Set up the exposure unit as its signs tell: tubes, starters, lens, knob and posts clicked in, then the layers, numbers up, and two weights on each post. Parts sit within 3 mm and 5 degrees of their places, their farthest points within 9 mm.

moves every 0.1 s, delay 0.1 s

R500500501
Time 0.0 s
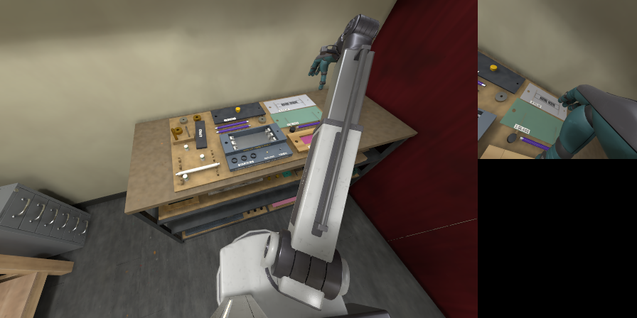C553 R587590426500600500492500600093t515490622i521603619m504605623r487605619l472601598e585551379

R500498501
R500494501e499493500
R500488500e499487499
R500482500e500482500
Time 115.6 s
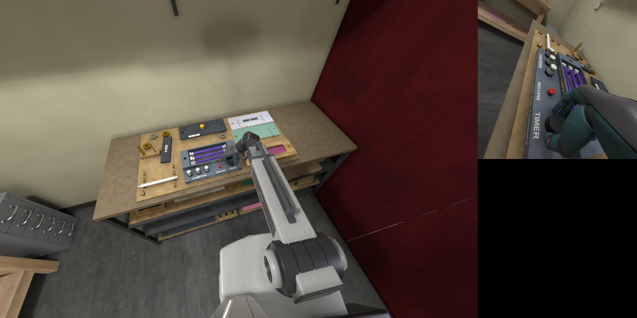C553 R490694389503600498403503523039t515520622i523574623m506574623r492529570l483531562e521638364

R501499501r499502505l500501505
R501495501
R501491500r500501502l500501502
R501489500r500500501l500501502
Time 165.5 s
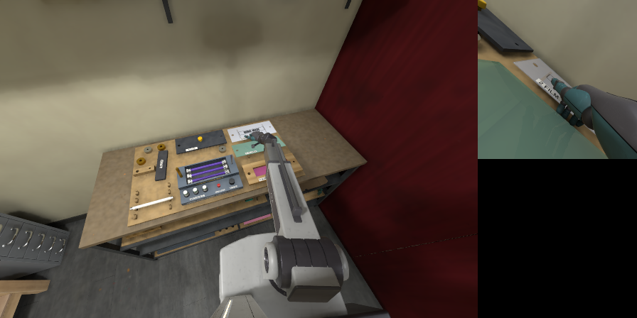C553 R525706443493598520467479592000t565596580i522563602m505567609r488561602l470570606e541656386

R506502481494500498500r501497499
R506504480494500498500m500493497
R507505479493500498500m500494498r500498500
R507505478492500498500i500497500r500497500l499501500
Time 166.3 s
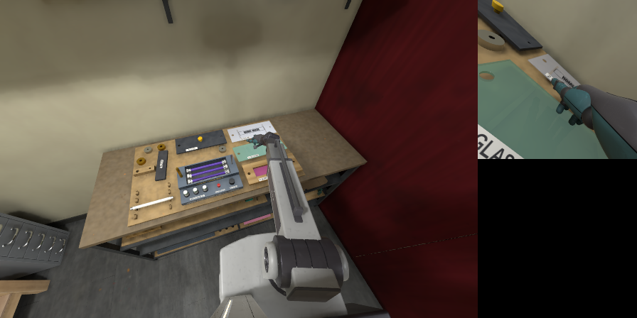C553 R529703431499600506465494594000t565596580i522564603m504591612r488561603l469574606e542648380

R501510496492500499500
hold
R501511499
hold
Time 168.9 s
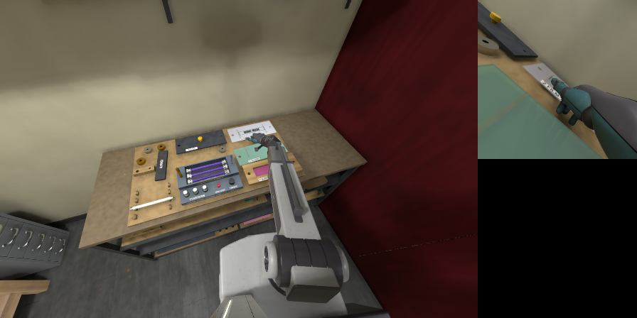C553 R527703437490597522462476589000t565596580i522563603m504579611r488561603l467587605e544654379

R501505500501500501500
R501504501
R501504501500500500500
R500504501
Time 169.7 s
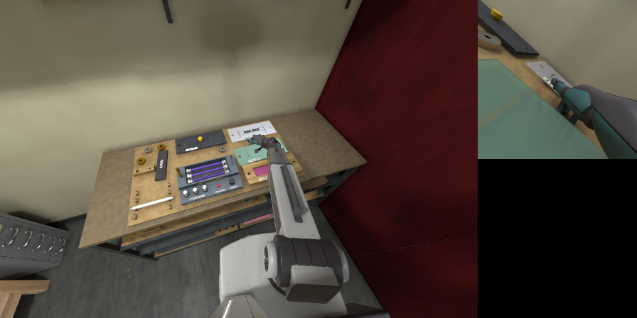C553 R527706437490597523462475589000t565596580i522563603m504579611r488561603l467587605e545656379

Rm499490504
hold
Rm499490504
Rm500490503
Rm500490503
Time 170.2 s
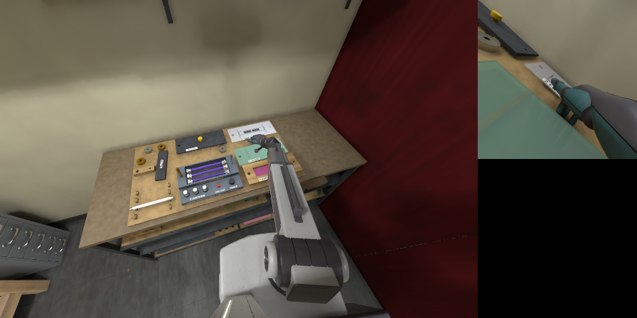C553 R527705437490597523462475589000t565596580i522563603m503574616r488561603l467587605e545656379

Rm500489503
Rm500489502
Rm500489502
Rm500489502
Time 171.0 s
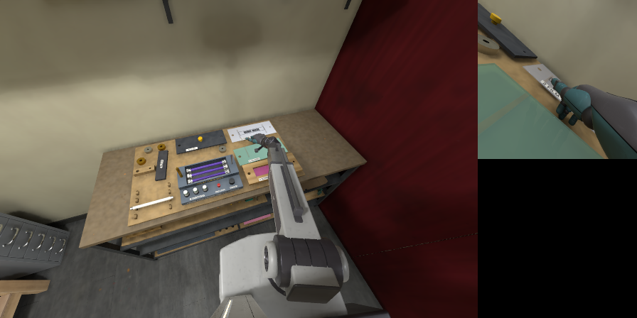C553 R532704435490596525463473589000t565596580i522563603m503570624r488561603l467587605e549655376

R501508501m502518491l502485495
R501504501m502519491l502478489
R501498501
R501492500
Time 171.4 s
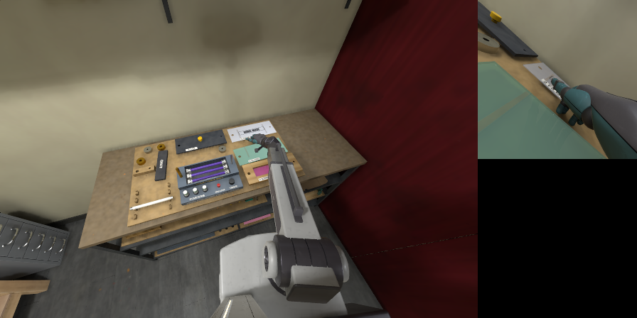C553 R527704437490597523462474589000t565596580i522563603m505586617r488560603l469569599e545655379

R500492500l501492495
R500494501i500498499m500495499r500498499l501497499
Ri500497498m500493499r500497498l501497499
Rt499500500i500495497m500491498r500496497l501497498
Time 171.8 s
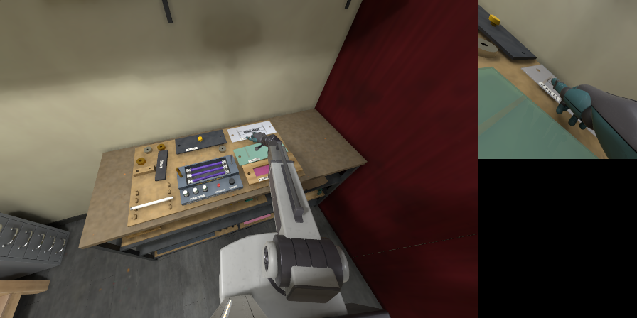C553 R527701437490597523462475589000t565596580i522562602m505587615r488559602l470561593e545652379

Ri499494496m500489497r500495496l500496498
Ri499494495m500490497r500495496l500496498
Rt498501500m500492497
Rt499501500i500505503m500501500r500505503l500503501
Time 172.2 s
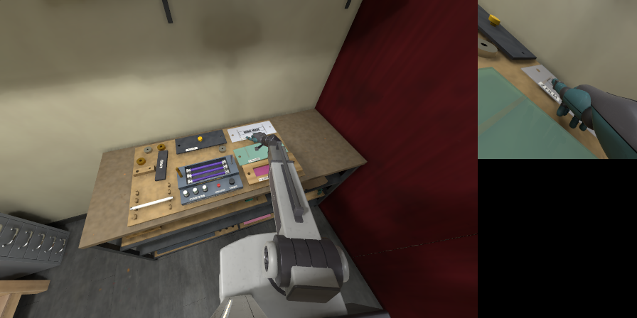C553 R527701437490597523462475589000t564596580i522557598m505576613r488554598l470557591e545652379

Rt500500499i501517510m500512503r499518510l498512504
Rt502499500i502525512m500518504r499525512l497518505
Ri502522508m500515503r499526509
Rm500509501l499509501
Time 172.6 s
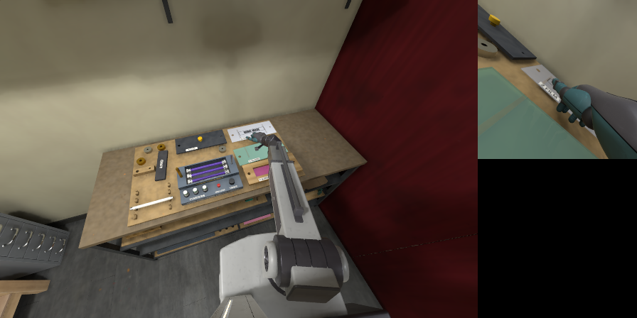C553 R527701437490597523462475589000t564596580i523574607m505586615r487572608l468570595e545652379

Ri501511501r499511502l499504500
hold
Rr500503500
Ri499493499m500493500r501494499l501495500
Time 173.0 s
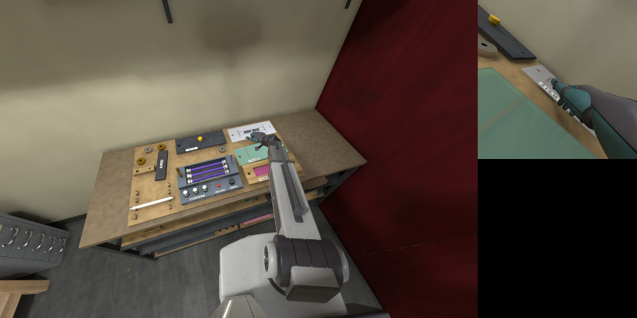C553 R527701437490597523462475589000t565596580i524587609m505592615r486586611l467576596e545652379

Ri499485497m500483497r501485497l502487498
Ri499485497m500483497r501484497l502487497
Ri499485496m500484495r501485495l502488496
Ri499487495m500486494r501486494l502489495
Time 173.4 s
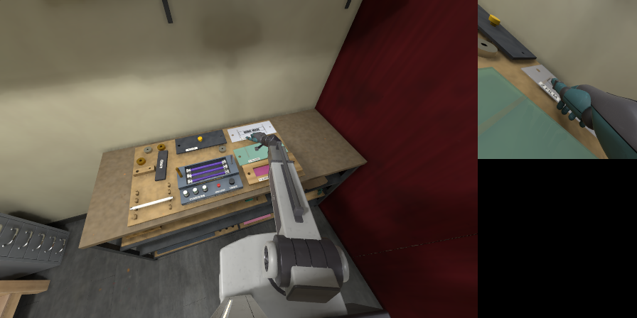C553 R527701437490597523462475589000t565596580i523574607m505576613r487572608l469564594e545652379

Rt499500500i500497499m500496498r500496499l501498499
Rt498501500i500496498m500495498r500496498l500497499
Rt497501500i500495497m500495497r500495497l500497498
Rt496502499l500497498
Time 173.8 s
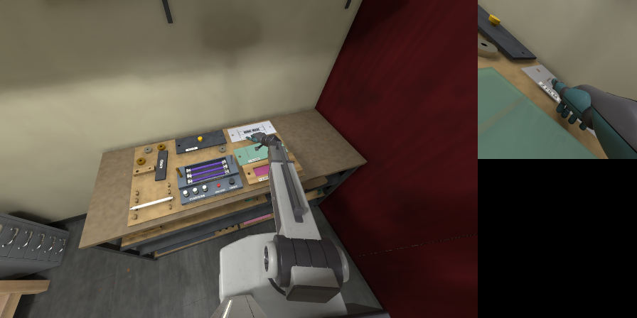C553 R527701437490597523462475589000t564596580i522565604m505567609r488564605l470558591e545652379

Ri500495497m500494496r500495497l501497498
Rt503499500i500501501m500501501r500501500l500499500
Rr500501501
Rm500503502
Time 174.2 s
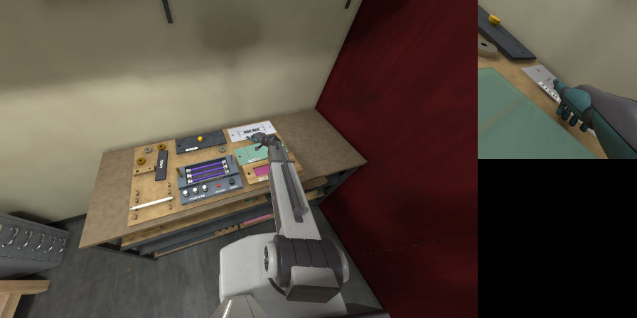C553 R527701437490597523462475589000t561598579i522560601m505562606r488558602l471555589e545652379

Rl500495501
Ri500501500l501492502
Rl502494502
Rl501501504
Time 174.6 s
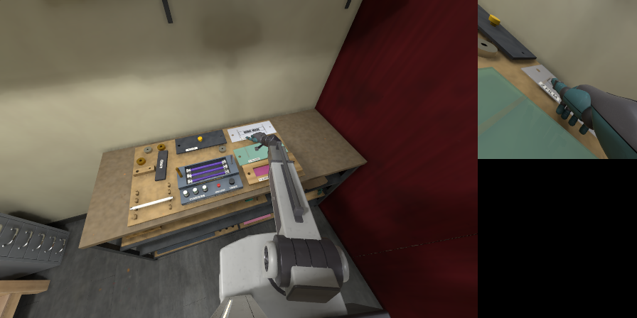C553 R527701437490597523462475589000t565596580i522562602m505564608r488560603l471549591e545652379

Rl500505505
Rl500506505
Rl500505504
Rl500504504
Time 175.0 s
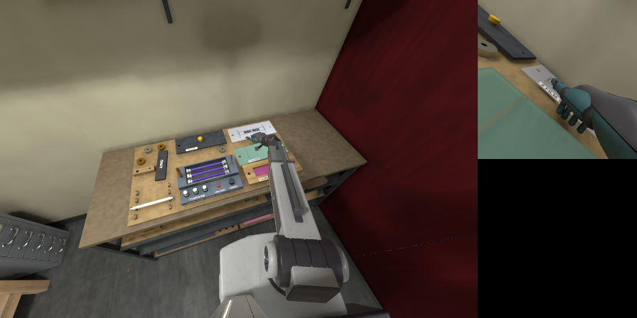C553 R527701437490597523462475589000t565596580i522563602m505564608r488560603l471552596e545652379

Rl499504504
Rl499504504
Rl499505503
Rl499506503
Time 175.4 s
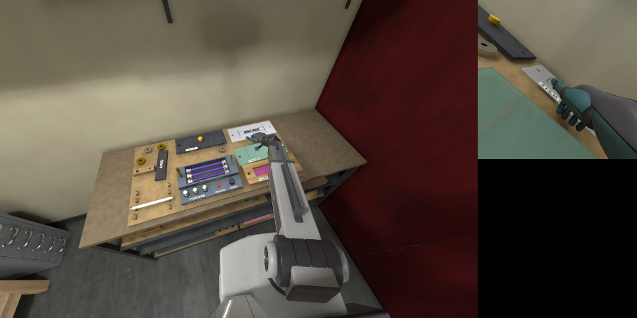C553 R527701437490597523462475589000t565596580i522563602m505564608r488560603l471558601e545652379

Rl499506503
Rl499506502
R501502500l499506502
R501504500l499506502
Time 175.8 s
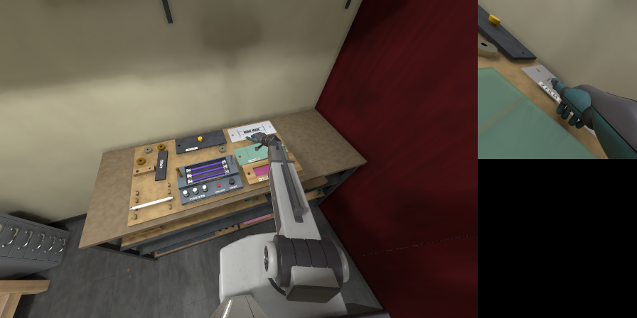C553 R527701437490597523462475589000t565596580i522563602m505564608r488560603l470566604e545652379

R500505500l500505501
R500505500l500506501
R500505501l499507500
R501505501
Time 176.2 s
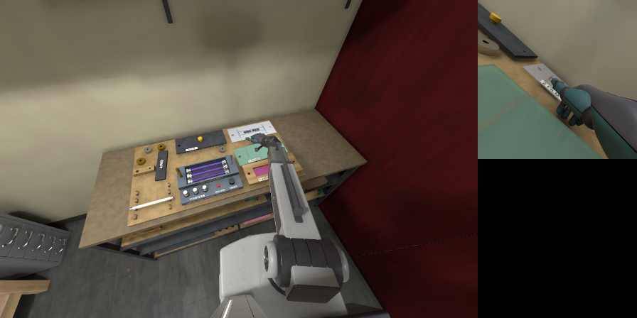C553 R527703437490597523462475589000t565596580i522563602m505564608r488560603l469572606e545654379

R501505500l499506500
R501505500
R500505500l500504500
R500504500l499505499
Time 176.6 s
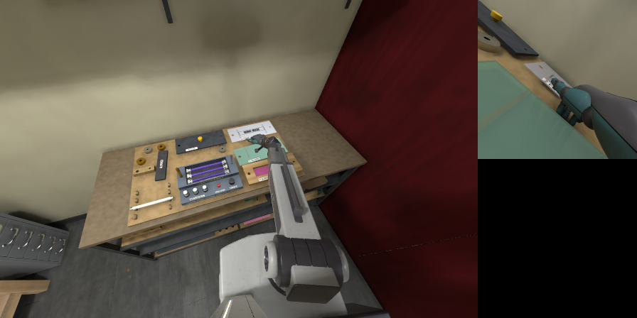C553 R527705437490597523462475589000t565596580i522563602m505564608r488560603l468579606e545656379

R500503500l499505499
Rl499505499
hold
R501500501
hold
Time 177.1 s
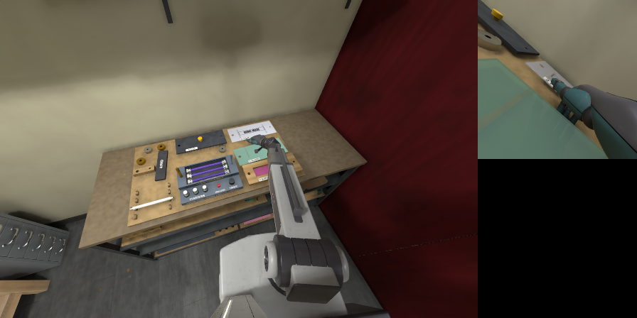C553 R527707437490597523462475589000t565596580i522563602m505564608r488560603l467587605e545657379

hold
R501499497497500499500
R502499494495500498500
R504499492493500497500
R504499491492500496500
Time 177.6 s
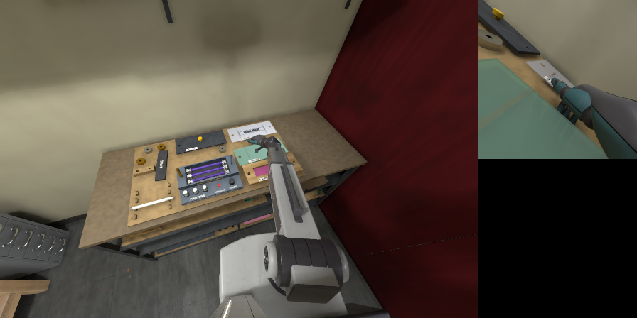C553 R528706435491598519462479590000t565596580i522564603m505564608r488561603l467587605e545655379

R504499491492500496500
R503498492492500497500
R503497492493500497500
R503497492494500497500
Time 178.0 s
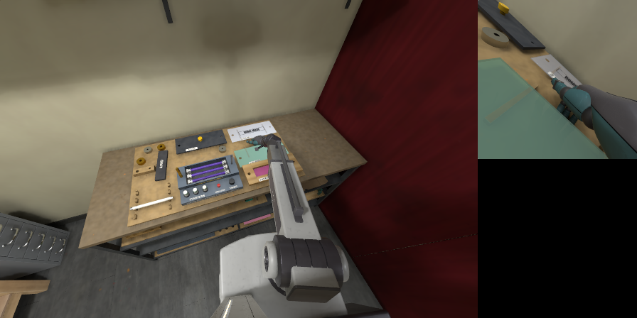C553 R531706430496600509460490591000t565596580i522564603m505564608r488561604l467587605e546651378

R503497493495500498500i500498499
R502497495496500498500
R501498499
R499500503
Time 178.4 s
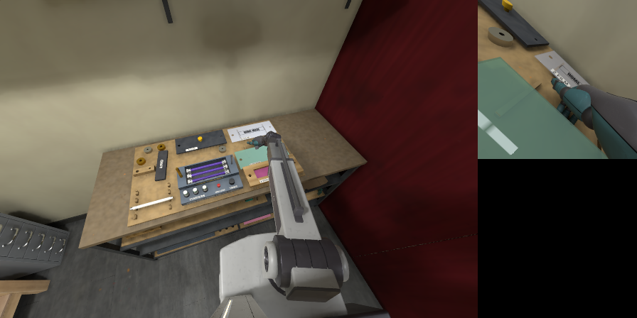C553 R532705426500600500460500592000t565596580i522565603m505564608r488561604l467587605e545648379

R499501503
hold
hold
R501503501500501500500
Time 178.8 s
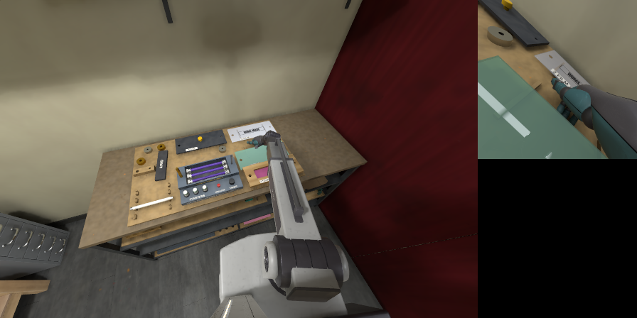C553 R530705429501600499461501592000t565596580i522563602m505564608r488560603l467587605e543648381

R502505500500503500500
R502503497500503500500
R503501492499502500500
R504501490499502500500
